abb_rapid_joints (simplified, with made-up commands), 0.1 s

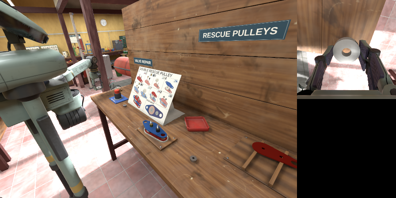R joints -78 103 82 64 82 103 110, 664 449 84, 0 0 -100, -99 12 0, 55. Torso joints 605. Base. Camera 29 -637 467, 71 57 -42, 59 -80 -8
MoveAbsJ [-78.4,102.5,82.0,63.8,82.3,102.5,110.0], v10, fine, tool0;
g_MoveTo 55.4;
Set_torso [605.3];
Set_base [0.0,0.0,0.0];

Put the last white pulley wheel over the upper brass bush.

MoveAbsJ [-79.5,104.3,80.9,63.3,81.2,104.4,111.0], v200, fine, tool0;
g_MoveTo 46.4;
